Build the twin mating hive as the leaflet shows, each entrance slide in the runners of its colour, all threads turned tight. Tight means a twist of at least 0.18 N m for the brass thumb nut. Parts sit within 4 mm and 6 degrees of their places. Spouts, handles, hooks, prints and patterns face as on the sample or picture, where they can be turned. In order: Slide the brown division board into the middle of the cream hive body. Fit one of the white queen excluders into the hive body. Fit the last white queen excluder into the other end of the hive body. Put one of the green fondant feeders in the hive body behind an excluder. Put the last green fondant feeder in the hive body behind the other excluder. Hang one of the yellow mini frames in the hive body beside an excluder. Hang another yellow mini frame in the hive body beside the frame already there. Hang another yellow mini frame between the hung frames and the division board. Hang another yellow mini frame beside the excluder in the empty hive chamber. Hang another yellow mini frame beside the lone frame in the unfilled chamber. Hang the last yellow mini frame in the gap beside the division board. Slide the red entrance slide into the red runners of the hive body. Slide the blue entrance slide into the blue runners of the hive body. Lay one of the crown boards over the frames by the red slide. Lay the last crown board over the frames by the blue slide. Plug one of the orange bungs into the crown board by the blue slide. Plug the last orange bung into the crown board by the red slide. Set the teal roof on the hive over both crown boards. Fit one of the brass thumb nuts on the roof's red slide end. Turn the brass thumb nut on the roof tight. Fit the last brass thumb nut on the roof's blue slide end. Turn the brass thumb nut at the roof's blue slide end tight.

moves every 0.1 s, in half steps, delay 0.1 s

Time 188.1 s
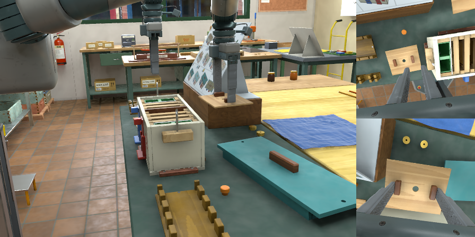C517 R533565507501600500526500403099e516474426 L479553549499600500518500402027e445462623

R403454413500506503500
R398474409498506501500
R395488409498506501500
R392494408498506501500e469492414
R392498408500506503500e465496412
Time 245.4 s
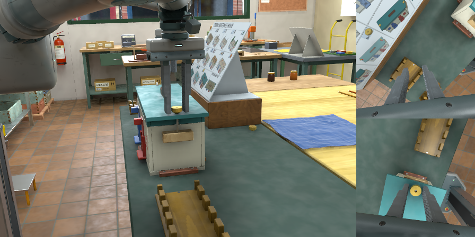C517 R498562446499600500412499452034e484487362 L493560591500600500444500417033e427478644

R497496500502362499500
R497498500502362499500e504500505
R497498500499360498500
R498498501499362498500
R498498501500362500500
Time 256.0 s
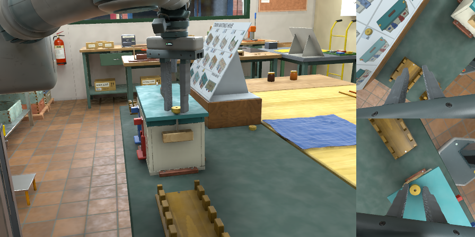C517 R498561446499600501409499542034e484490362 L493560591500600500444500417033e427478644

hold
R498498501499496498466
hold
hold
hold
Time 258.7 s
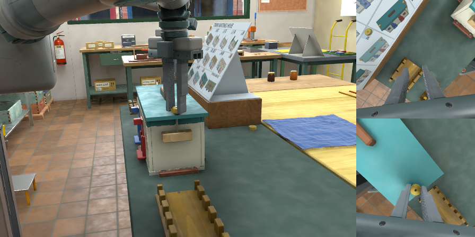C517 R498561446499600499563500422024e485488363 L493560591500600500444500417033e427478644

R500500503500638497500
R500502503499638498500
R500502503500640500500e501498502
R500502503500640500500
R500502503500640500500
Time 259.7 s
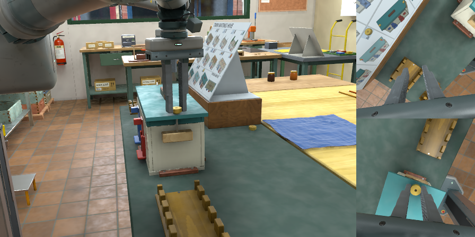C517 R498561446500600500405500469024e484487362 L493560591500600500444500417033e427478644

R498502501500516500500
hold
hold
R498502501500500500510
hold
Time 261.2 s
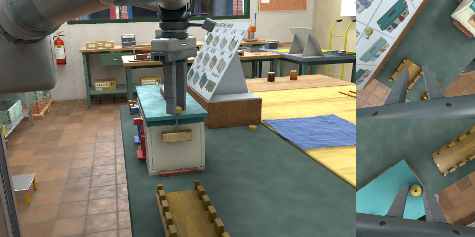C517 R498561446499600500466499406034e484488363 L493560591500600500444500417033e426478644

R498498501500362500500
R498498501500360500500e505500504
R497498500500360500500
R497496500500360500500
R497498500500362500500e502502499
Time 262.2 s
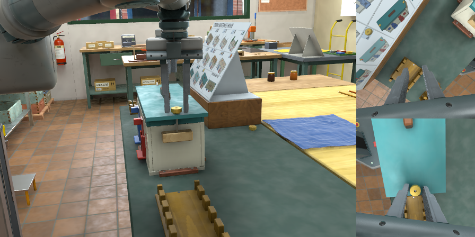C517 R498561446500600499599500515034e485488363 L493560591500600500444500417033e427478644

R496496501500360500500
R497498500500360500500e501502502
R498498501500362500500
R498498501500362500500
R498498501500362500500
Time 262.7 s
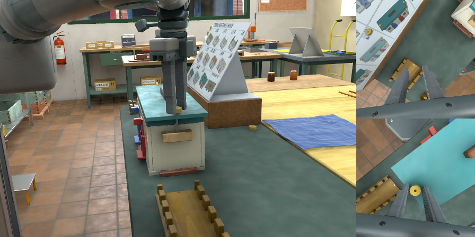C517 R498561446501600500538500593034e485489362 L493560591500600500444500417033e427478644

R497498500500362500500e500502500
R497498500500362500500
R497498500500362500500
R498498501500360500500e504500505
R498496501500360500500
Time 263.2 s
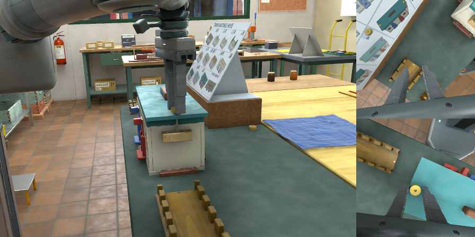C517 R498561446501600501448500586034e484490362 L493560591500600500444500417033e427478644

R497496502500368500500
R496496501500408500500
R497498500500452500500
hold
R498498501500498500466
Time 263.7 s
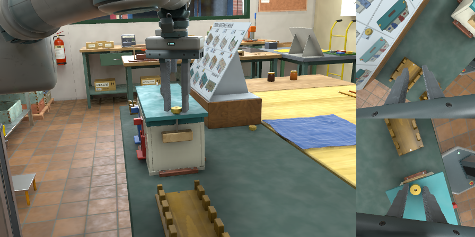C517 R498561446500600501405499530034e484491362 L493560591500600500444500417033e427478644

hold
hold
hold
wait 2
R497498500499546498500e502492503
R497500500499592498500
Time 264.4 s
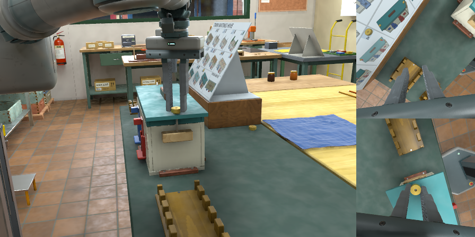C517 R498561446500600501406499535024e484490362 L493560591500600500444500417033e427478644

R497500500500626500500
R497500500500636500500
R496500501500638500500e504494505
R497500502500638500500
R497500502500638500500
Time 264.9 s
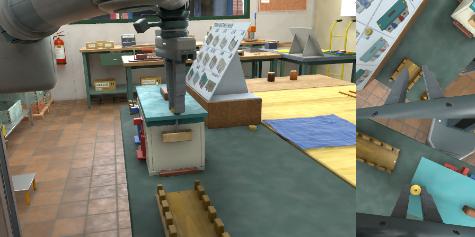C517 R498561446501600500477500597024e484489362 L493560591500600500444500417033e427478644

R497500502500638500500
R497500502500640500500e504496502
R497500502500640500500
R497500502500638500500
R497500502500638500500e505494506
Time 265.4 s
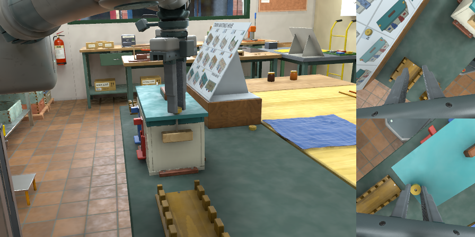C517 R498561446501600499572500569024e485489362 L493560591500600500444500417033e427478644

R497500502500638500500
R498500504500640500500
R498500504502640499500
R498500504502638499500e501498502
R498502504502638499500
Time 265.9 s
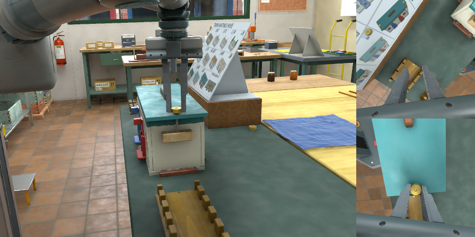C517 R498561445500600499596500474024e485489363 L493560591500600500444500417033e427478644

R498502504502638499500
R498502504500640500500e502494503
R498502504500640500500
R500502503500638500500
R500502503499638498500
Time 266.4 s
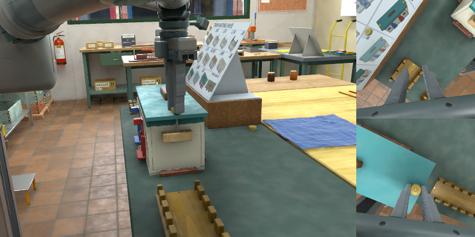C517 R498561446499600499527500404024e485488363 L493560591500600500444500417033e427478644

R500502503499638498500e502494503
R500502503499640498500
R500502503499640498500
R500502503500640500500
R500502503502638499500e499500498
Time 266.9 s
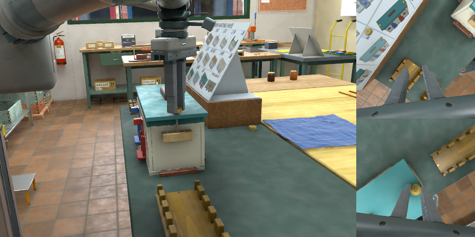C517 R498561446499600500439499421024e484487363 L493560591500600500444500417033e427478644

R498502501502632499500
R498502501500594500500
R498502501500550500500
hold
hold
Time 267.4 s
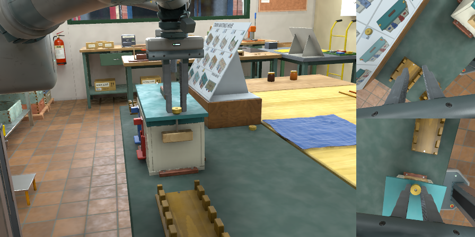C517 R498561446500600501402500480024e484487362 L493560591500600500444500417033e427478644

hold
R498502501500502500512
hold
hold
hold
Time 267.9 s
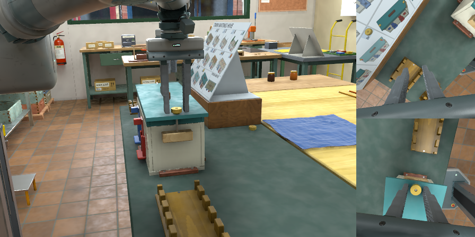C517 R498562446499600501402500482036e484487362 L493560591500600500444500417033e427478644

R497494500
R497484500
R500470503
R513454518500498500500
R529446539500496500500e533460541
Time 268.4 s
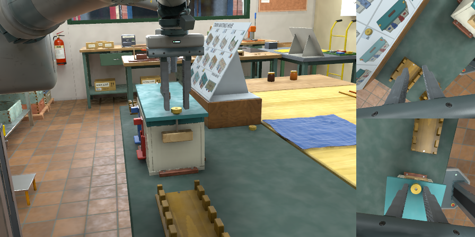C517 R498559446500600501402500481036e484487362 L493560591500600500444500417033e427477644

R551462569502494499500e556456568
R568488592503492500509e571466586
R577512604503492500500e579478600
R581520606503490500500e577488604
R580524605504490499500e571494609
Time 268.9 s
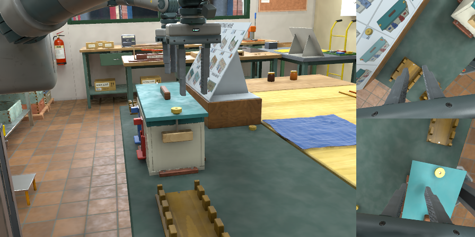C517 R513555465499600502403499476045e498479380 L493560591500600500444500417033e427478644

R580524605504490499500
R580524605504492499500
R581524606504492499500
R581524606504492499500
R581524606503490498500
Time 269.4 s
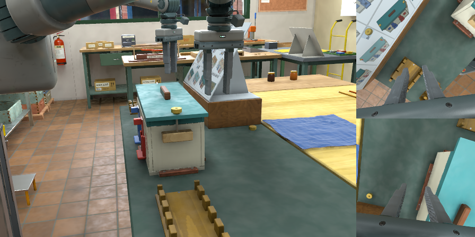C517 R529560485497600504405499470045e509479399 L493560591500600500444500417033e426477644

R581524606503490498500
R581524606503490498500e534522619
R582528604504492499500e528530619
R581534602504492499500e522536621
R578546599504492499500e517546624
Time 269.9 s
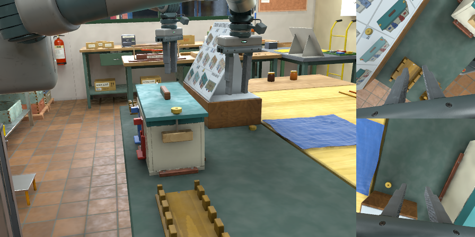C517 R549566510496600506407498463045e518485429 L493560592500600500444500417033e426477644

R575558594503492498500
R568574584503492498500
R556592573503494498500
R541604552503496498500
R527606533
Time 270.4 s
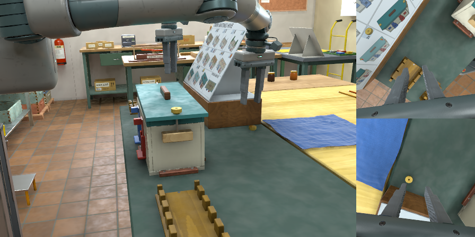C517 R563582529495600507409498458045e520499453 L493560592500600500444500417033e426478644

R515586514502498496500
R507562502
R502532499
hold
R498502497
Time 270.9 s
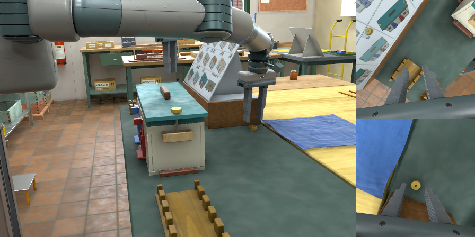C517 R565595531496600508410500457045e519507458 L493560592500600500444500417033e426478644

hold
hold
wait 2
R499498496
hold
hold
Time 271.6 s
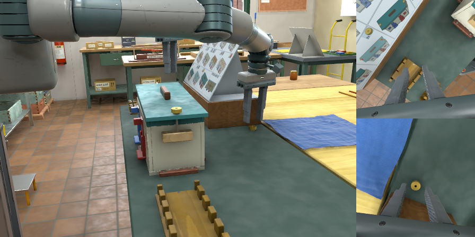C517 R565595531497600508410500457045e519507457 L493560592500600500444500417033e426478644

hold
R498504497
R498512497
R496526498498500501500
R497534500
R497534500
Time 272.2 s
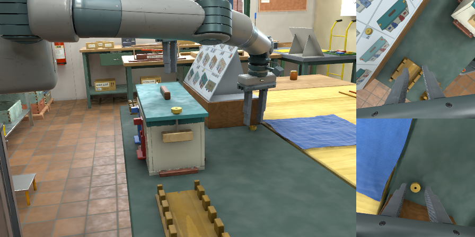C517 R565598530496600508410500457045e519508458 L493560592500600500444500417033e426478644

R498526497
R498514497
R498504497502500499460
R499498498502500499460
R497498500500500500472
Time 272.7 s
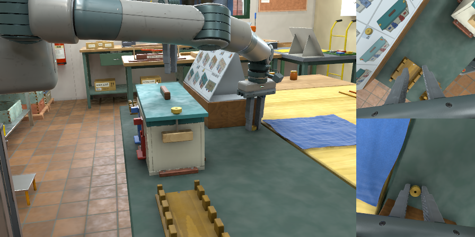C517 R565603530496600508410500457024e518512459 L493560592500600500444500417033e426478644

R497498500500500500500
R497496500
R498486497
R496470495
R486442485500494500500
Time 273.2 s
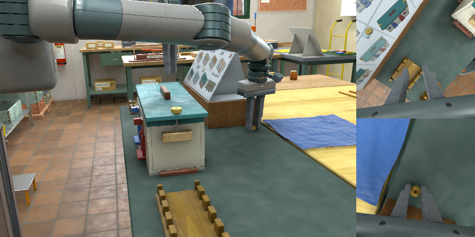C517 R565602530496600507410500457024e518511459 L493560592500600500444500417033e426478644

R473422473500486500500
R450416450500472500500
R432420431501462502500
R420428420501456502500
R415430416500452503500
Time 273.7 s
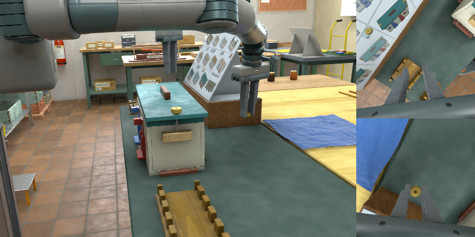C517 R556587522496600507418501443024e520501446 L493560592500600500444500417033e426478644

R412432418500450503500
R407430422500448503500
R405428429500446503500e485456419
R402426435498444501500e483456430
R401422447498440501500e484456448
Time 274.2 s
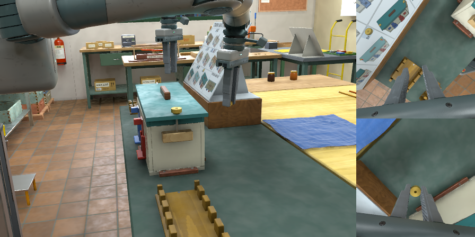C517 R536571504493600505448501414024e517488420 L493560591500600500444500417033e426477644

R397420459498438501500e483456458
R397416475500436503500
R396414490500436503500
R398414513500436503500
R401416534498438501500
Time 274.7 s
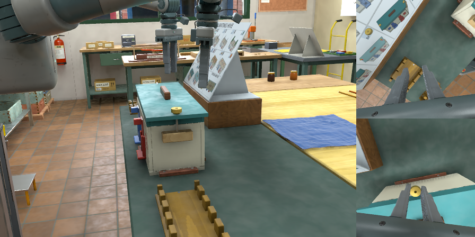C517 R516555499492600502488501401024e514480413 L493560591500600500444500417033e426478644

R408422558498440501500
R415426573498444501500
R421434588500448503500
R425444593500450503500e501464616
R425460600501450502500e497472624
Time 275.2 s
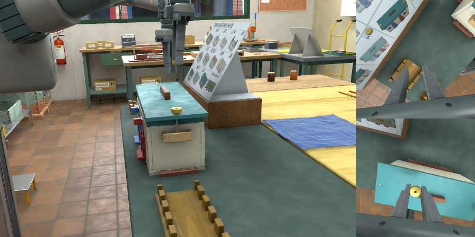C517 R498539513492600497530500405024e515471428 L493560592500600500444500417033e426478644

R425480600502448499500
R429520592502452499500
R441556578501458502500
R459586555501472502500
R477596532501484502500
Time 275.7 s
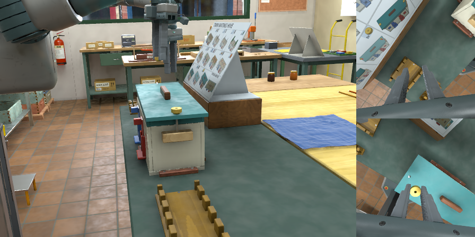C517 R483543534493600494563499422024e515471458 L492560592500600500444500417033e426478644

R488582511503492500500
R494558499
R496528498
R498510497
hold
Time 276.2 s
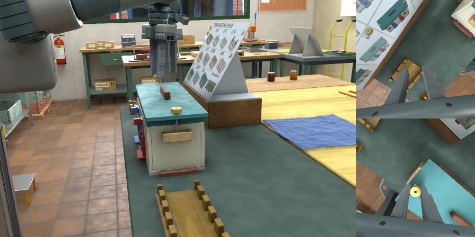C517 R481556536493600494565500424024e516479461 L493560592500600500444500417033e426478644

hold
hold
R500504500
R500512503502500499500
R500518503
R501520502
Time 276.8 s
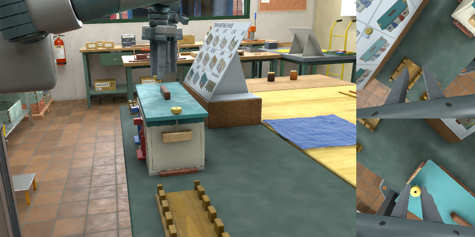C517 R482557537493600495565500424024e516479462 L493560592500600500444500417033e426478644

R499518498
R499514498
R498508497
hold
hold
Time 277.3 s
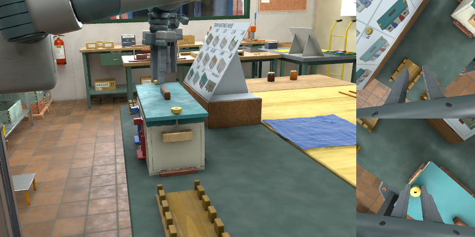C517 R482560537493600495566500424024e516482462 L493560592500600500444500417033e426478644

R498502497501500502510
hold
hold
hold
R498498497504500495500
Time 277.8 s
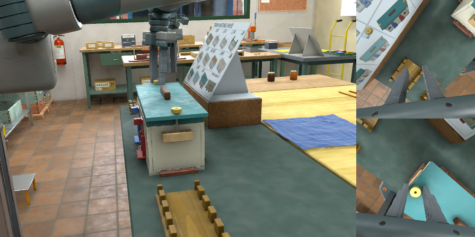C517 R482561537493600495566501424034e517482462 L493560592500600500444500417033e426478644

R496498495508500487500
R498496494511476484500e498486494
R498496494508434491500
R499496496505394496500
R499500498502372499500
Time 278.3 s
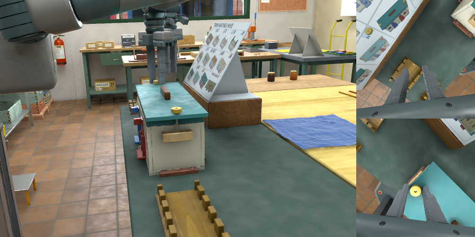C517 R481561537500600500575500434034e516480461 L492560592500600500444500417033e426477644

R500500500500366500500e504520499
R499500498500364500500
R498498497500364500500
R498498497500364500500
R498498497500364500500e503516498
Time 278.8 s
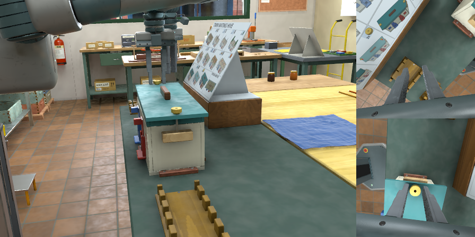C517 R481561537500600500594500535034e517485460 L493560592500600500444500417033e426477644

R499498498500364500500
R499498498500364500500
R499498498500366500500
R498498497500366500500
R499498496500364500500e502514499
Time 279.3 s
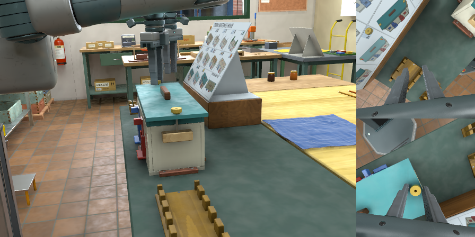C517 R481561537500600500520500598034e518489460 L493560592500600500444500417033e426477644

R499500496500364500500
R499498498500364500500
R498498497500364500500
R498498497500364500500e501514502
R498500497500364500500
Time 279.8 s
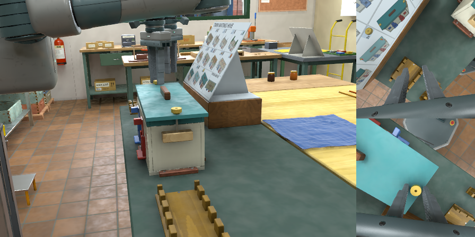C517 R481561537500600500427500568034e518491460 L493560592500600500444500417033e426478644

R499500498500366500500
R499498498500390500500
R499498498500432500500
hold
hold
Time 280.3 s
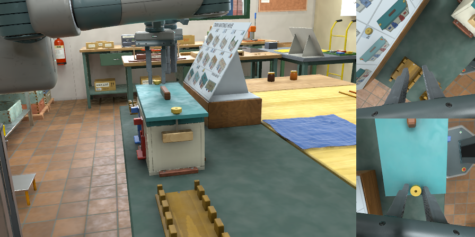C517 R481561537500600499400500496034e518493461 L493560592500600500444500417033e426477644

R499498496500500500466
hold
hold
hold
hold
hold
